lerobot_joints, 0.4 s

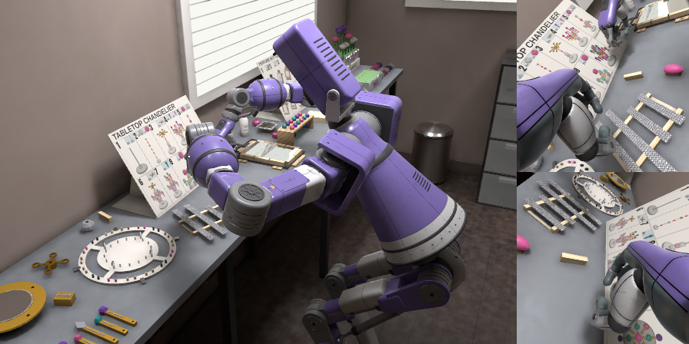R joints 130 40 -88 91 108 -60 -26, 572 -61 83, 0 0 -100, 29 96 0, 10, tips 17 29 107, 18 66 108, 6 44 74, -10 40 66. L joints 149 80 -95 122 103 -63 -2, 467 232 151, 4 -2 -100, -70 71 -4, 11, tips 18 -29 107, 18 -66 108, 6 -44 74, -10 -41 66. Torso joints 257. Base. Camera -281 1309 827, 41 -79 -45, -89 -45 -3
{"right_j1.pos": 129.5, "right_j2.pos": 39.9, "right_j3.pos": -88.1, "right_j4.pos": 90.7, "right_j5.pos": 107.6, "right_j6.pos": -59.8, "right_j7.pos": -26.0, "right_grip.pos": 11, "right_thumb_x.pos": 17.0, "right_thumb_y.pos": 29.0, "right_thumb_z.pos": 106.7, "right_index_x.pos": 17.5, "right_index_y.pos": 65.5, "right_index_z.pos": 108.2, "right_middle_x.pos": 6.1, "right_middle_y.pos": 43.6, "right_middle_z.pos": 74.2, "right_ring_x.pos": -9.8, "right_ring_y.pos": 40.3, "right_ring_z.pos": 65.6, "left_j1.pos": 148.9, "left_j2.pos": 79.6, "left_j3.pos": -94.8, "left_j4.pos": 122.5, "left_j5.pos": 102.7, "left_j6.pos": -62.8, "left_j7.pos": -1.5, "left_grip.pos": 11, "left_thumb_x.pos": 17.6, "left_thumb_y.pos": -28.7, "left_thumb_z.pos": 106.8, "left_index_x.pos": 17.9, "left_index_y.pos": -65.6, "left_index_z.pos": 108.3, "left_middle_x.pos": 5.9, "left_middle_y.pos": -43.6, "left_middle_z.pos": 73.9, "left_ring_x.pos": -9.8, "left_ring_y.pos": -40.7, "left_ring_z.pos": 65.7, "t1.pos": 256.7, "forward.pos": 0.0, "left.pos": 0.0, "turn_left.pos": 0.0}

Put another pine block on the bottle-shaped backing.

{"right_j1.pos": 126.5, "right_j2.pos": 24.1, "right_j3.pos": -85.7, "right_j4.pos": 75.7, "right_j5.pos": 116.6, "right_j6.pos": -69.1, "right_j7.pos": -50.6, "right_grip.pos": 11, "right_thumb_x.pos": 17.0, "right_thumb_y.pos": 29.1, "right_thumb_z.pos": 106.7, "right_index_x.pos": 17.5, "right_index_y.pos": 64.6, "right_index_z.pos": 108.1, "right_middle_x.pos": 5.7, "right_middle_y.pos": 43.7, "right_middle_z.pos": 73.7, "right_ring_x.pos": -9.6, "right_ring_y.pos": 40.4, "right_ring_z.pos": 65.1, "left_j1.pos": 149.3, "left_j2.pos": 79.6, "left_j3.pos": -94.5, "left_j4.pos": 122.4, "left_j5.pos": 103.0, "left_j6.pos": -63.1, "left_j7.pos": -1.4, "left_grip.pos": 11, "left_thumb_x.pos": 17.6, "left_thumb_y.pos": -28.8, "left_thumb_z.pos": 106.7, "left_index_x.pos": 17.9, "left_index_y.pos": -65.5, "left_index_z.pos": 108.2, "left_middle_x.pos": 5.8, "left_middle_y.pos": -43.8, "left_middle_z.pos": 73.2, "left_ring_x.pos": -9.8, "left_ring_y.pos": -40.7, "left_ring_z.pos": 65.8, "t1.pos": 254.1, "forward.pos": 0.0, "left.pos": 0.0, "turn_left.pos": 0.0}
